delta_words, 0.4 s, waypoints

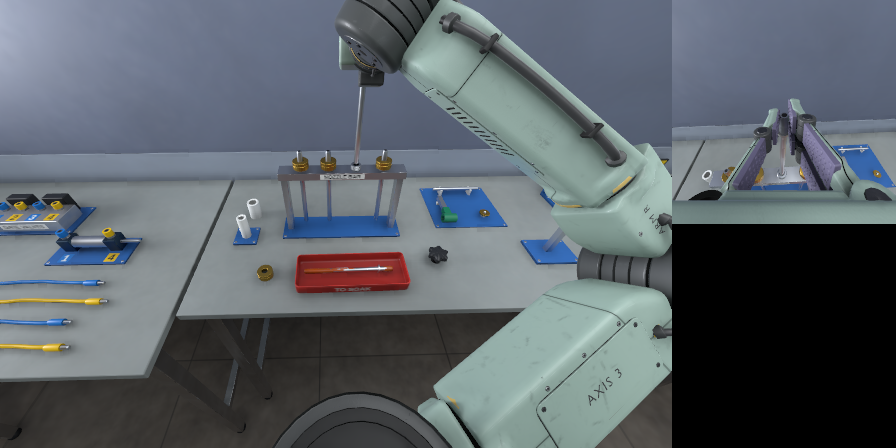R 50 108 511, 3 34 94, 100 0 -3, 10. Camera 510, 0 69 72, 100 0 0

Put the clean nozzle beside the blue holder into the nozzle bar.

R left 3 down 115 away 1 tipaway 0 close 10
